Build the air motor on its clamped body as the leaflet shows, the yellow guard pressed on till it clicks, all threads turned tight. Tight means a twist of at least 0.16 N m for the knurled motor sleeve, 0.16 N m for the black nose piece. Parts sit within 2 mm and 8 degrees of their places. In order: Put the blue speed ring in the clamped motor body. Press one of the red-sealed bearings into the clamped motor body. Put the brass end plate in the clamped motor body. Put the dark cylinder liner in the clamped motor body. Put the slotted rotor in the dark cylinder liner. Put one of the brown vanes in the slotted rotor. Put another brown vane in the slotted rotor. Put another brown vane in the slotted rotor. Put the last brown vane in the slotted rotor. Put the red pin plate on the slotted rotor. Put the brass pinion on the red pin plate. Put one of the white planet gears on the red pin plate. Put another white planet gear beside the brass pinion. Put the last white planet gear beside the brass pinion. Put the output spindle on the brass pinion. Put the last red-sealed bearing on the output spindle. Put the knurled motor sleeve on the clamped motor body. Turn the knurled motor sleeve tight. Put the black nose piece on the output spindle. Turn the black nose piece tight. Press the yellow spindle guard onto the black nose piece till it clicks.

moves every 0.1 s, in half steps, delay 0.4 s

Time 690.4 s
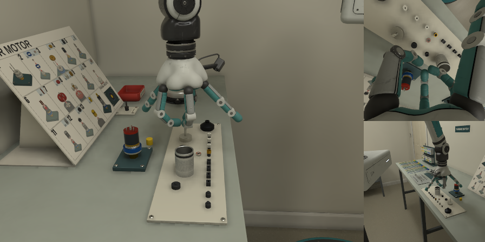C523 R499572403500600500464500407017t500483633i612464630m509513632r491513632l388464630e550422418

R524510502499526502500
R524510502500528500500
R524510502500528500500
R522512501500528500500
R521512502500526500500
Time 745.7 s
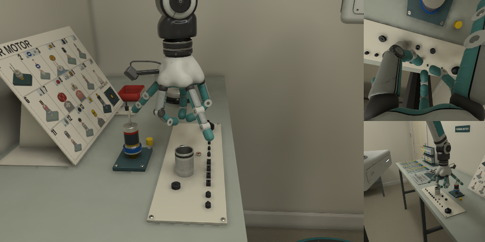C523 R497572405500600500568500573021t500482633i613463629m511515633r489515633l388464630e550422419

R519516503499498502500
R520518501499496502500
R520518501
R517516502500498500500
R514516503
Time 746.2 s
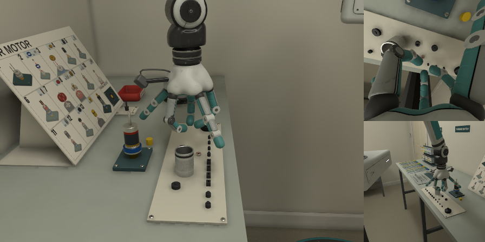C523 R501576405500600500566500575021t500482633i613463629m511515633r489515633l388464630e549424418

R512514502500498500500
R510514503
R508514502
R504514500
R503512499
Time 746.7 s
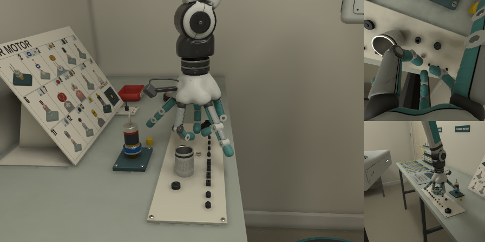C523 R505581405500600500565500576021t500482633i613463629m511515633r489515633l388464630e548426418

R502508501
hold
hold
hold
R502512501
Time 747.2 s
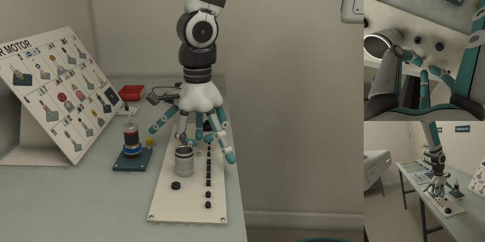C523 R506585405500600500564500577021t500482633i613463629m511515633r489515633l388464630e546429417

R503526499
R503528499
R502522501
R502516501
R504510502
R504504502
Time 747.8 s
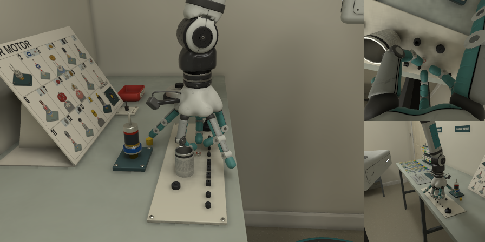C523 R506588405500600500564500577021t500482633i613463629m511515633r489515633l388464630e544432416

hold
hold
Rt500503500m498497500r503497500l499500499
Rt500505500m497496500r503496500
Rt500505500m497496500r503496500
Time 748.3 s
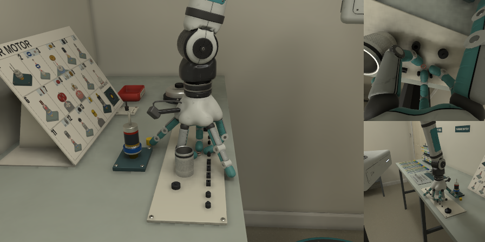C523 R506593405500600500564500577021t500482633i613463629m511515633r489515633l388464630e542435416

Rt500505500m497496500r503496500
Rt500505500m497496500r503496500l498499498
Rt500501500m497496500r501500500
Rt500501499m499499499r501499499
Rt500503497i497501503m498498497r502497497l501500501
R503496499i494502505l505501504
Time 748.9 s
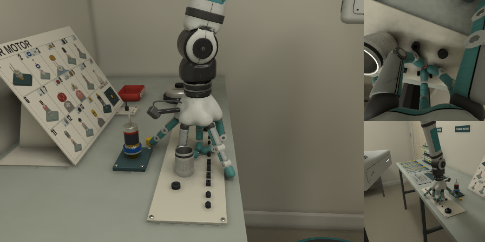C523 R506593405500600500564500577010t500487633i613463629m508511633r492511633l389464631e542435416

R502490501t500504497i494502505m498497497l507502506
R504484502i494502505l506502505
R504482502i494502505l506502505
R498472499i494502505
R489454499i494502504
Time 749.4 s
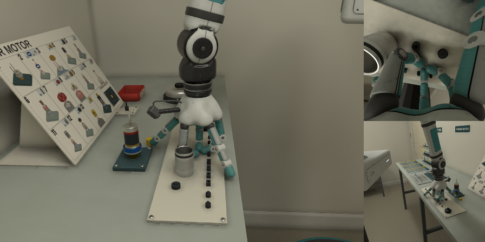C523 R506592405500600500564500577007t500489632i611464631m507509632r493509633l390464632e543435416

R471436498500498500500
R446426496
R421424494500496500500i496501502
R409426492500496500500i495501503
R406434493500496500500i495502503
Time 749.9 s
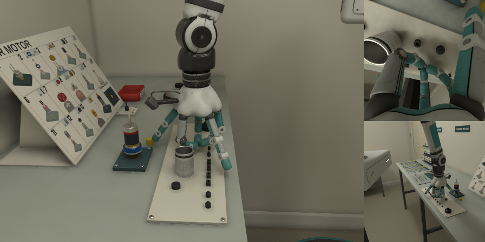C523 R505586405500600500564500577007t500489632i602467639m507509632r493509633l398467638e545430417

R409442492500496500500
R421456494
R437470496500498500500
R459488496
R479500498
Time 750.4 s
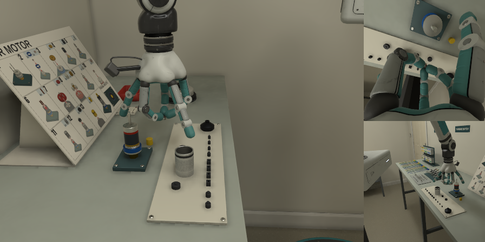C523 R484567403500600500562500579007t500489632i595469642m507509632r493509633l398467639e547425420

R494506499
hold
R504500502
hold
hold
